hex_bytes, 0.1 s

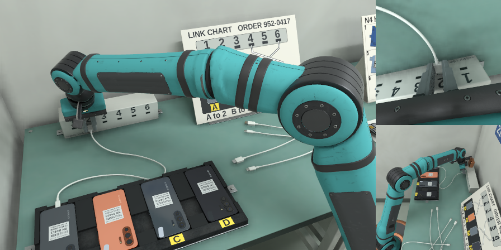R -293 568 714, -10 96 28, -94 0 -34, 15. Camera 1433, 0 62 79, 100 0 0

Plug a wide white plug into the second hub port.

7E37FC809800800800FFF
